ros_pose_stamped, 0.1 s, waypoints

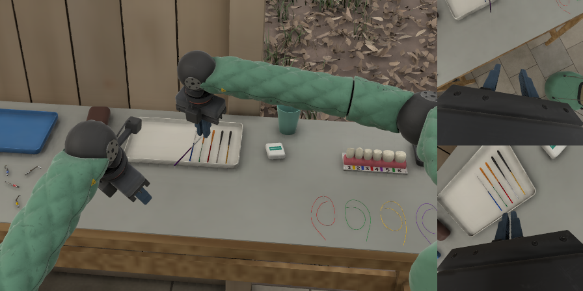R 919 -476 116, 12 -23 -97, -98 -20 -7, 6. L 792 -133 217, 9 -51 -85, -99 7 -15, 40. Camera 27 538 1069, 51 -62 -59, -77 -64 0
right_pose: {position: {x: 0.9192, y: -0.4761, z: 0.1163}, orientation: {x: 0.766, y: -0.629, z: 0.120, w: 0.053}}
right_gripper: {position: 0.0057}
left_pose: {position: {x: 0.7924, y: -0.1328, z: 0.2166}, orientation: {x: 0.642, y: -0.717, z: 0.230, w: 0.144}}
left_gripper: {position: 0.0404}

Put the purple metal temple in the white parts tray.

right_pose: {position: {x: 1.0401, y: -0.5571, z: 0.0663}, orientation: {x: 0.866, y: -0.484, z: 0.113, w: 0.059}}
right_gripper: {position: 0.0000}
left_pose: {position: {x: 0.7906, y: -0.1208, z: 0.2186}, orientation: {x: 0.643, y: -0.718, z: 0.226, w: 0.145}}
